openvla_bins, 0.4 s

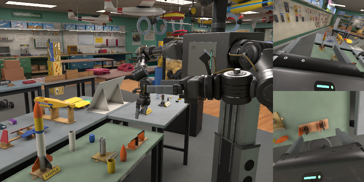R 29 153 1504, -16 94 29, 46 -19 87, 110. L 64 -14 664, -91 -2 41, 41 -16 90, 110. Base. Camera 668, 0 -98 -22

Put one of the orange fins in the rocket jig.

129 136 130 128 127 128 162 128 128 128 128 128 128 255 128 128 128
